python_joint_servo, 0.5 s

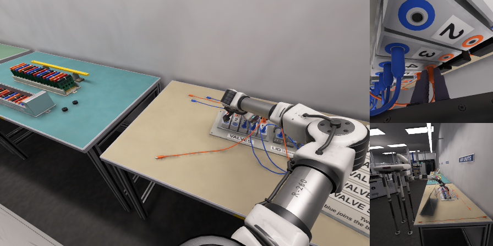R joints 32 101 -112 86 -126 79 -72, 927 -40 69, 54 -52 -66, 70 71 1, 10. Torso joints 656. Base. Camera 244 33 593, 67 29 -69, 39 -92 0
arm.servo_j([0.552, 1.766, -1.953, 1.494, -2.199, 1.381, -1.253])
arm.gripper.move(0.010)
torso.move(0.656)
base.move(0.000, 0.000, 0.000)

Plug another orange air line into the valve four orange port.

arm.servo_j([0.554, 1.766, -1.949, 1.490, -2.183, 1.377, -1.265])
arm.gripper.move(0.000)
